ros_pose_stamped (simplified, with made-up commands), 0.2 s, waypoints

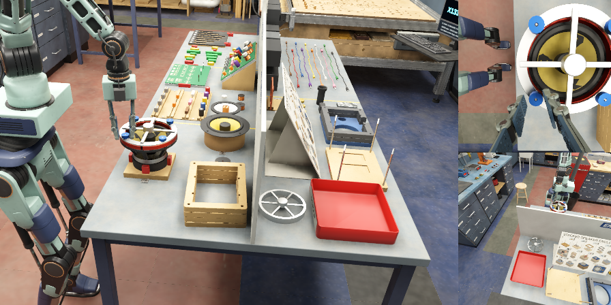R 361 -79 170, 0 -1 -100, 97 26 0, 33. Base. Camera 739 -1230 831, -3 85 -53, 100 6 4
pose: {position: {x: 0.3610, y: -0.0791, z: 0.1695}, orientation: {x: 0.609, y: 0.793, z: -0.003, w: 0.003}}
gripper: {position: 0.0332}
base: {forward: 0.0000, left: 0.0000, turn_left: 0.000}

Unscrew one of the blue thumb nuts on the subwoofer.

pose: {position: {x: 0.3610, y: -0.0791, z: 0.1695}, orientation: {x: 0.788, y: 0.615, z: -0.004, w: 0.002}}
base: {forward: -0.0002, left: 0.0002, turn_left: 0.000}
